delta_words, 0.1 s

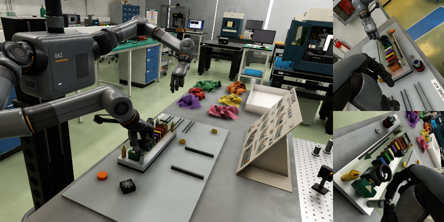R -45 458 679, 27 93 -23, 40 11 91, 3, tips 17 31 108, 25 58 109, 6 44 65, -13 42 58. L 73 357 1092, 0 100 0, 28 0 96, 14, tips 17 -25 124, 25 -67 124, 6 -44 75, -13 -40 66. Base. Camera 545, 3 40 92, 100 -7 0

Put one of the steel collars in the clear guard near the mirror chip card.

R right 0 open 2t500498500i500502500m500500501r500500501 L right 0t500500500i500500500m500500500r500500500 B500500500
